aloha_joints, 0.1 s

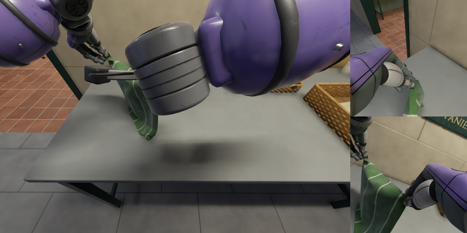R joints 141 20 -99 130 45 -92 123, 476 50 260, 40 21 -89, 92 -10 39, 0, tips 14 44 124, 20 53 126, 3 47 125, -12 47 121. L joints 115 45 -68 98 48 -101 120, 636 241 261, 41 -26 -87, -37 -92 10, 0, tips 17 -46 125, 22 -56 127, 3 -51 127, -13 -47 122. Torso joints 387. Base. Head 0 49. Camera 178 0 464, 66 0 -75, 0 -100 0
[2.006, 0.788, -1.183, 1.704, 0.836, -1.756, 2.095, 0.00, 0.017, -0.046, 0.125, 0.022, -0.056, 0.127, 0.003, -0.051, 0.127, -0.013, -0.047, 0.122, 2.455, 0.346, -1.733, 2.277, 0.777, -1.606, 2.139, 0.00, 0.014, 0.044, 0.124, 0.020, 0.053, 0.126, 0.003, 0.047, 0.125, -0.012, 0.047, 0.121, 0.387, 0.000, 0.000, 0.000, 0.001, 0.850]

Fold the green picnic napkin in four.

[2.002, 0.765, -1.187, 1.692, 0.823, -1.756, 2.106, 0.00, 0.017, -0.062, 0.119, 0.020, -0.041, 0.121, 0.005, -0.043, 0.123, -0.013, -0.048, 0.122, 2.446, 0.370, -1.744, 2.284, 0.758, -1.593, 2.130, 0.00, 0.017, 0.058, 0.119, 0.020, 0.041, 0.122, 0.004, 0.043, 0.124, -0.012, 0.047, 0.121, 0.387, 0.000, 0.000, 0.000, 0.002, 0.849]
